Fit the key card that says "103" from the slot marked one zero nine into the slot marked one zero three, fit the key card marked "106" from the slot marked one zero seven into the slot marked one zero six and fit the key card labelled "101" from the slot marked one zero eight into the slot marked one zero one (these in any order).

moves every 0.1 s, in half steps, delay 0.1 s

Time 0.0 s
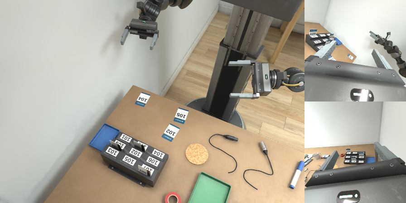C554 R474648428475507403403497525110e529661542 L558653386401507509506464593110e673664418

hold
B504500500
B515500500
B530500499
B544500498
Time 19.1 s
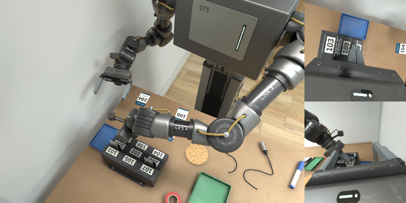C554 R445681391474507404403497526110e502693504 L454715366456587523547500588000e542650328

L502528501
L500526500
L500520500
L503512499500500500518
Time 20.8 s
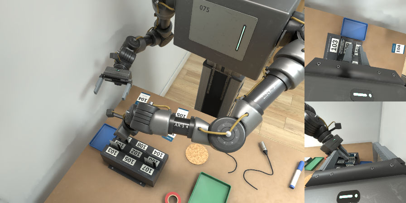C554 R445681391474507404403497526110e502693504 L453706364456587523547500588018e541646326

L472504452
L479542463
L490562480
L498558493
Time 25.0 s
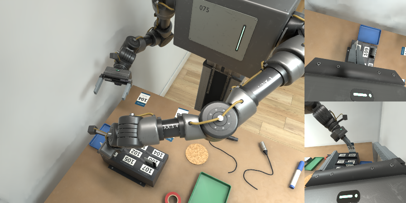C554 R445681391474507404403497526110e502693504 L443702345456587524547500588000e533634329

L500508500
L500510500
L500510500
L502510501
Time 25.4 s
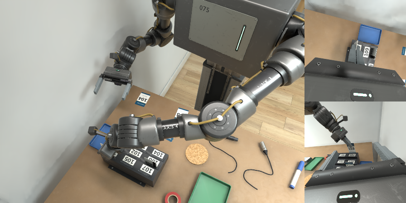C554 R445681391474507404403497526110e502693504 L443704344456587524547500588000e533634330

L502506501
hold
hold
L500500500
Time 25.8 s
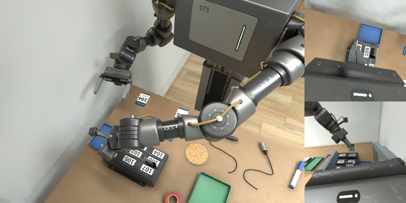C554 R445681391474507404403497526110e502693504 L443705344456587524547500588000e533635330

hold
L500506500
L500516500
L500526500
L500528500
L500522500
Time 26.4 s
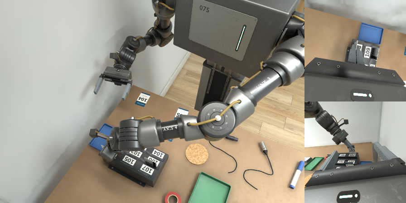C554 R445681391474507404404497526110e502693504 L443708344456587524547500588000e533636331

L502516501
L500508500500500500518
hold
hold
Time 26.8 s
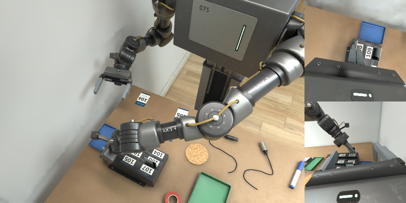C554 R445681391474507404404497526110e502693504 L443711345456587524547500588000e533638332

L500500500
hold
hold
hold
hold
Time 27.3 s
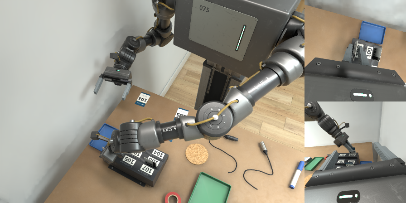C554 R445681391474507404404497526110e502693504 L443712344456587524547500588018e533638333

L500466500
L502432501
L512408502
L525408507500500500539
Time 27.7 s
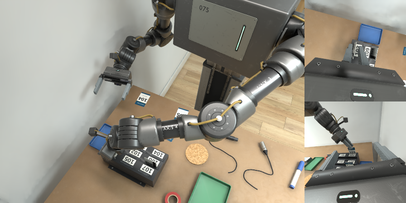C554 R445681391474507404403497526110e502693504 L443703345456587523547500588018e533635330

L542420508
L553442512500500500540
L549464511501500498540
L537478510501500498536e524510481
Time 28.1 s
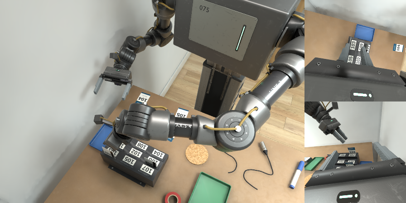C554 R445681391474507404403497526110e501693504 L451688346456587523547501588040e540631320

L519492507
hold
hold
hold
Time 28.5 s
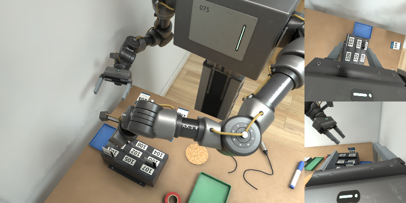C554 R445681391474507404403497526110e502693504 L455687347456587523547500588069e543632317

hold
L502498501
hold
hold
hold
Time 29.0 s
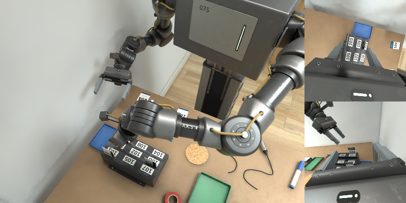C554 R445681391474507404403497526110e502693504 L455686348456587523547500588069e543632317

hold
hold
L500500500
hold
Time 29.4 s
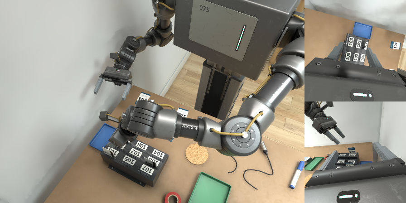C554 R445681391474507404403497526110e502693504 L455687347456587523547500588069e543632317

hold
hold
hold
hold
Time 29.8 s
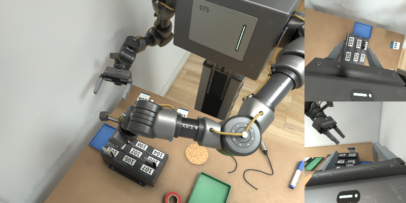C554 R445681391474507404404497526110e502693504 L455687347456587523547500588069e543632317

done
